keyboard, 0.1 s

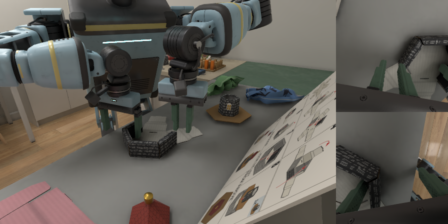R -144 313 528, -4 100 2, -93 -4 36, 100. L 34 264 460, 0 100 -1, -93 0 36, 23. Base. Camera 337, -1 44 90, 100 1 0

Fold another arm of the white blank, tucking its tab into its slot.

R> a2 s12 q8 L> d19 f6 w15 q8 x23
